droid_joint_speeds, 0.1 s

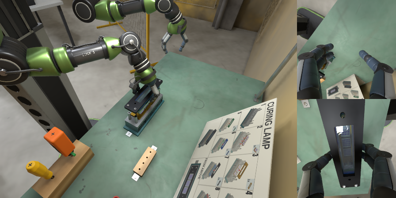R joints -37 -2 94 -34 -71 -117, 439 -21 132, -2 1 -100, -94 35 2, 50, tips 0 -33 145, 12 34 147, -12 34 146. L joints 3 0 104 -13 -67 -160, 525 266 207, -2 -1 -100, 93 37 -2, 63, tips 0 41 145, 12 -40 146, -12 -40 146. Torso joints 839. Base. Camera 542 -471 622, -13 66 -74, 98 20 1

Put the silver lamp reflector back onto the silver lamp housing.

[0.00, 0.01, -0.07, -0.01, 0.05, 0.04, 0.72, 0.000, 0.000, 0.000, 0.000, 0.000, 0.000, 0.000, 0.000, 0.000, 0.00, 0.00, 0.00, 0.00, 0.00, 0.00, 0.50, 0.000, 0.000, 0.000, 0.000, 0.000, 0.000, 0.000, 0.000, 0.000, 0.000, 0.000, 0.000, 0.00]
